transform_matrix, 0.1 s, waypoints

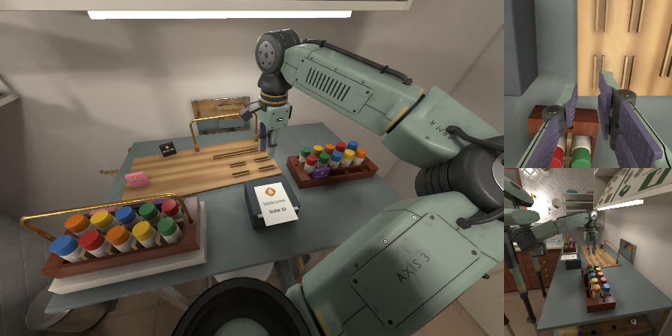R 639 -117 114, 5 0 -100, 98 19 5, 22. Base. Head -8 43. Camera 238 -11 419, 72 -10 -68, -13 -99 0
matrix: -0.186 0.981 0.049 0.639 0.982 0.187 -0.004 -0.117 -0.013 0.047 -0.999 0.114; gripper: 0.022
base: 0.000 0.000 0.000
head: -0.134 0.752

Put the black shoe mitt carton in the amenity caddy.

matrix: -0.192 0.980 0.052 0.678 0.981 0.192 0.002 -0.020 -0.008 0.051 -0.999 0.110
